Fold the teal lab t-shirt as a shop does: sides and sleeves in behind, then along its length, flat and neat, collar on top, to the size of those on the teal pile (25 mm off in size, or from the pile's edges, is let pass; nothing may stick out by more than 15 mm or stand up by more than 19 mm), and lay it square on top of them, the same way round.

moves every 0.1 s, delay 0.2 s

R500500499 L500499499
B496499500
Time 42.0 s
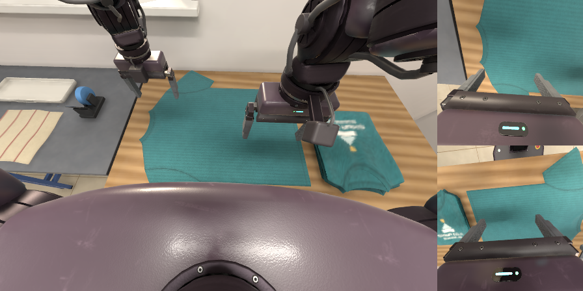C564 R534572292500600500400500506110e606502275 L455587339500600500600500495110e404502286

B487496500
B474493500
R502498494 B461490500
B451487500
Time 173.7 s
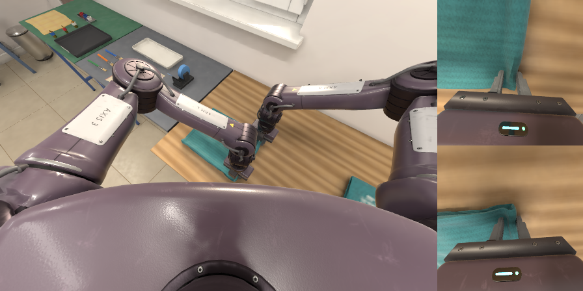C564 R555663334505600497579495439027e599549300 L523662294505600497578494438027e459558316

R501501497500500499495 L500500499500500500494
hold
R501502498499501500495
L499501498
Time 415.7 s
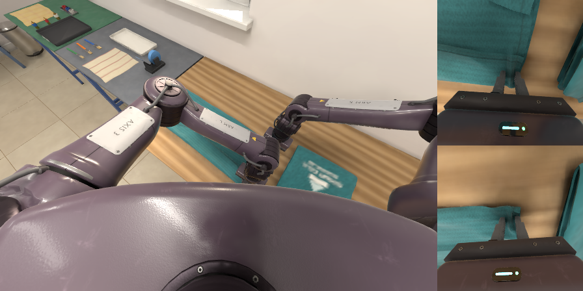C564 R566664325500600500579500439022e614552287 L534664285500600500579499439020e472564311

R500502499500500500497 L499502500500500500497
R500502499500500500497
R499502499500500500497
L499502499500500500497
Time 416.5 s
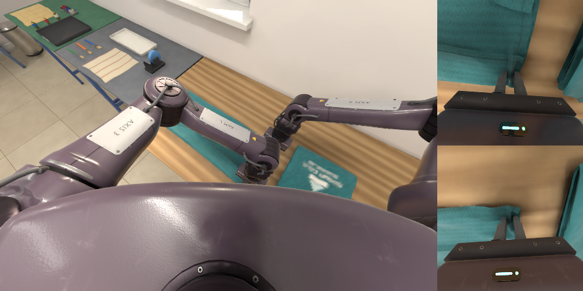C564 R566664325500600500579500439015e614552287 L534664285500600500579499439015e472564311

R499501499500500500497
L498502499501500500497
R500502499500500500497
R499499499 L499499499500500500500
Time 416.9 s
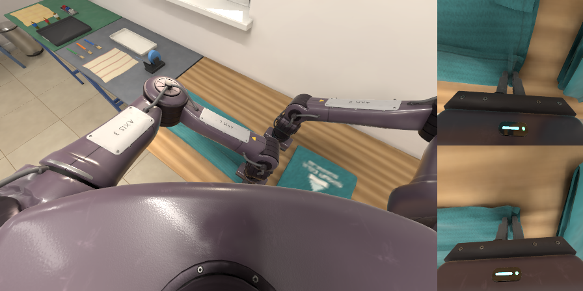C564 R566664325500600500579500439010e614552288 L534664285501600499579499439010e472564311

R499499499500500500505
L499501500500500500503
hold
L499500499
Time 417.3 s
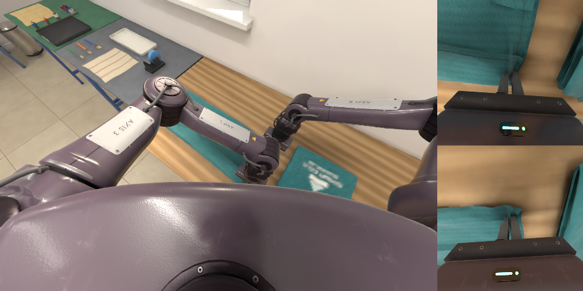C564 R566663325500600500579500439004e613551287 L534663285501600500579499439006e472564311

hold
L499500499500500500497
hold
R500500499500500500497
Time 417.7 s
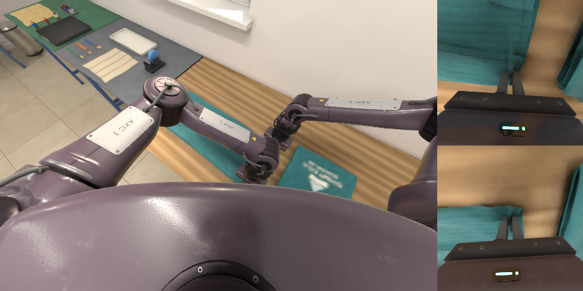C564 R566663325500600500579500439009e613551287 L534663285501600500579500438009e472564311

R500501499 L499501500
L499502500
R499501499500500499506
R499502499
R499502499500500500497 L499502499
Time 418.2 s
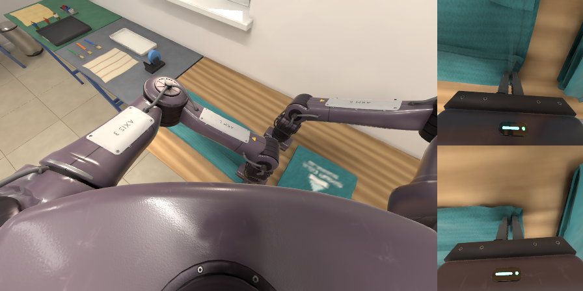C564 R566663325500600500579500439009e614552287 L534664285501600500579499438006e472564311

R499502499500500500497
hold
hold
hold
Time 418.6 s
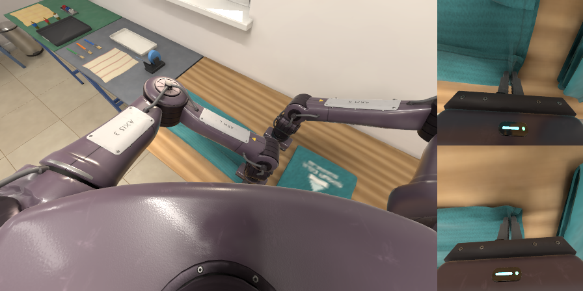C564 R566664325501600500579500439005e613552288 L534664285501600500579500439006e472564311

hold
hold
R500501499500500500506
hold
R499502499
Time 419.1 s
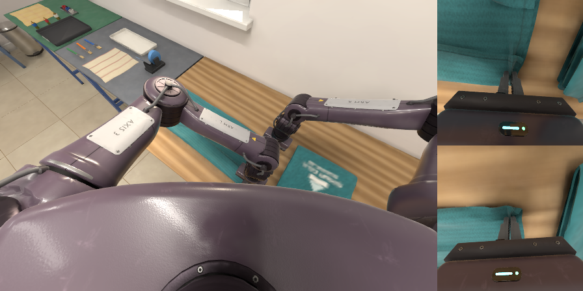C564 R566664326501600500579500439004e613552288 L534664285501600500579500439006e472564311

hold
hold
R499499499 L499500499
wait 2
R499500499 L499500499
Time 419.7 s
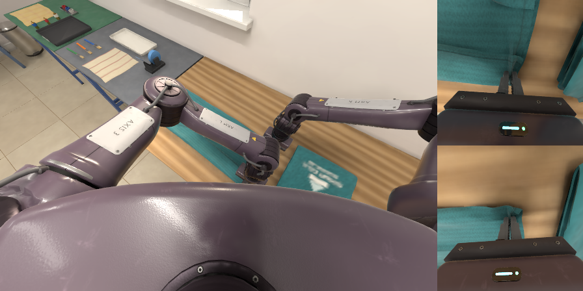C564 R566663325500600500579500439003e613551287 L534663285501600500579500438006e472564311

hold
R499499499 L499499499
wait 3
R499500499500500500517 L499500499500500500514
hold
hold
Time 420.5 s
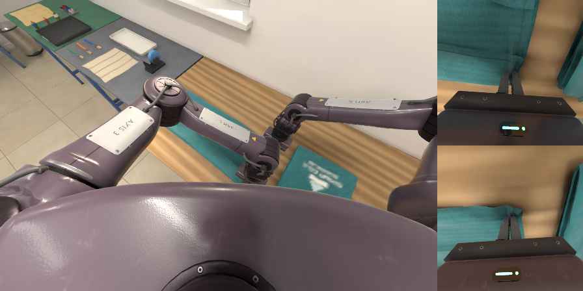C564 R566663325500600500579500439003e613551287 L534663285500600500579500438006e471564311

hold
hold
hold
R500499499500500500518 L499500499500500500518
hold
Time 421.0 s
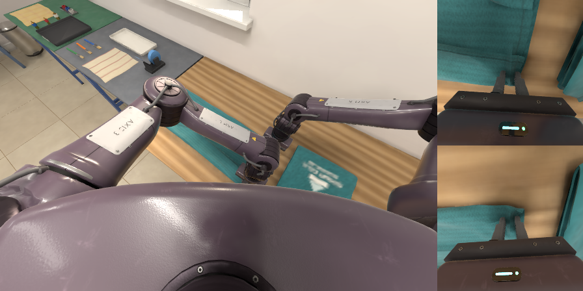C564 R566663325500600500579500439020e613552287 L534663285500600500579500438020e472564311

hold
hold
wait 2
R499498499 L500498500
R499496499500500500508 L499496500500500500508
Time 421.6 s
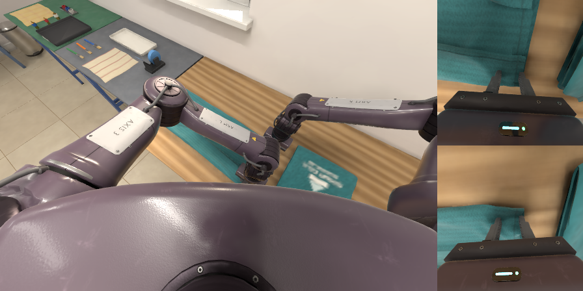C564 R566663325500600500579500439038e613551287 L534663284500600500579500438038e472564311

R498494500 L498494501
R497493501501500500516 L497494501500500499516
R496495502 L496496501
R495498502 L496498501
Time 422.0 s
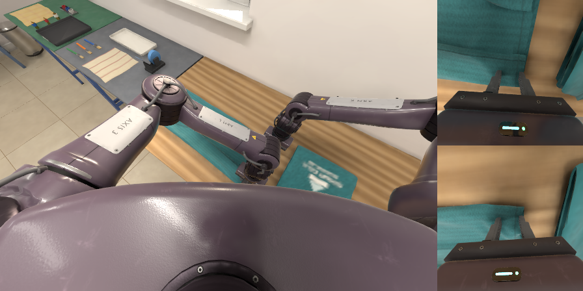C564 R566662325500600500579500439038e614551287 L533661285500600500579499438043e471564311

R496500501 L497500501
R498501500 L498502500
R499501499
L499500499
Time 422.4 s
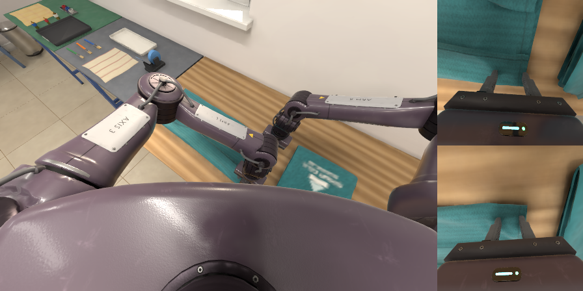C564 R565661326500600500579500439047e613551288 L532661286501600500579499438054e469563312

hold
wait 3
R499500500 L499500500501500501500
R498501500499500500500 L498501500501499501500
R497502500 L497503500
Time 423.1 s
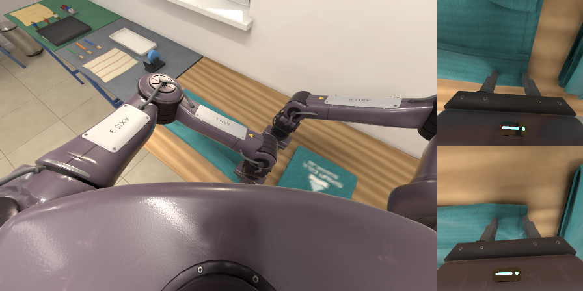C564 R565662326500600501579500439054e613551288 L532662286501600500579499438054e469563312

R497502500 L498505500
R498502499 L499505500
L499504499
R500501499 L499503499
